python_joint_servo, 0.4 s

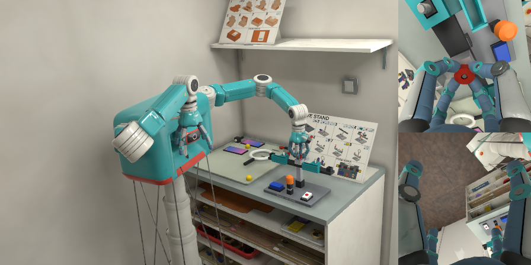R joints 91 66 -44 128 124 -108 1, 285 -209 453, 0 0 -100, 0 100 0, 126, tips 0 -73 123, 72 0 123, 0 72 123, -72 0 123. L joints 67 73 -77 98 -90 75 -46, 461 381 181, 0 0 -100, 9 -100 0, 21, tips 0 17 123, 17 0 122, 0 -18 122, -17 0 123. Torso joints 567. Base. Camera 1040 -1264 961, -53 78 -34, 84 53 -11
right.servo_j([1.593, 1.145, -0.763, 2.230, 2.162, -1.880, 0.011])
right.gripper.move(0.126)
right.move_thumb(0.000, -0.073, 0.123)
right.move_index(0.072, 0.000, 0.123)
right.move_middle(0.000, 0.072, 0.123)
right.move_ring(-0.072, 0.000, 0.123)
left.servo_j([1.174, 1.277, -1.342, 1.710, -1.576, 1.305, -0.806])
left.gripper.move(0.021)
left.move_thumb(0.000, 0.017, 0.123)
left.move_index(0.017, 0.000, 0.122)
left.move_middle(0.000, -0.018, 0.122)
left.move_ring(-0.017, 0.000, 0.123)
torso.move(0.567)
base.move(0.000, 0.000, 0.000)

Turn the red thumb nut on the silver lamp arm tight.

right.servo_j([1.604, 1.147, -0.766, 2.222, 2.169, -1.881, 0.008])
left.servo_j([1.193, 1.285, -1.364, 1.710, -1.560, 1.293, -1.713])
left.gripper.move(0.006)
left.move_thumb(0.000, 0.008, 0.118)
left.move_index(0.004, 0.000, 0.116)
left.move_middle(0.000, -0.004, 0.115)
left.move_ring(-0.003, 0.000, 0.116)
torso.move(0.564)
